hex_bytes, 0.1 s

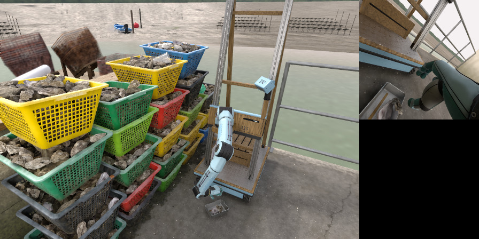R 286 1330 1239, 35 91 20, 80 -41 45, 62, tips 15 8 124, 24 85 126, 6 85 125, -10 40 66, -22 39 60. Camera 1556, 0 47 88, 100 1 0

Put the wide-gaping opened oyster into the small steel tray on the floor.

done
